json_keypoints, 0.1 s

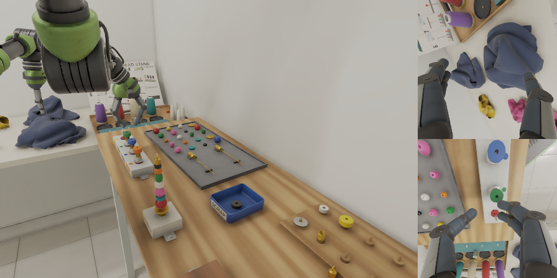R 508 55 113, 0 1 -100, -81 58 1, 35, tips 0 -27 145, 12 25 146, -12 25 147. L 520 467 148, 49 27 -83, -80 -25 -55, 126, tips 0 75 145, 12 -74 147, -12 -74 147. Base. Camera -157 -542 419, 84 37 -40, 41 -91 1
{"right": {"points": [507.6, 53.7, 232.8, 530.0, 38.9, 112.6, 485.0, 70.9, 113.0], "thumb": [0.0, -27.0, 145.1], "index": [11.5, 25.4, 146.4], "middle": [-11.5, 25.2, 146.6]}, "left": {"points": [461.6, 434.9, 247.5, 462.3, 449.2, 107.7, 578.6, 485.5, 188.4], "thumb": [0.0, 75.2, 145.4], "index": [11.5, -74.1, 146.5], "middle": [-11.5, -74.1, 146.5]}, "base": [0.0, 0.0, 0.000]}

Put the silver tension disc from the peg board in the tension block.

{"right": {"points": [489.2, -12.0, 232.0, 510.4, -28.9, 111.9, 467.3, 6.0, 112.2], "thumb": [0.0, -28.0, 145.6], "index": [11.5, 25.0, 146.4], "middle": [-11.5, 24.9, 146.6]}, "left": {"points": [461.6, 434.5, 247.8, 462.3, 448.8, 108.1, 578.5, 485.1, 188.7]}, "base": [-0.2, 0.0, 0.000]}
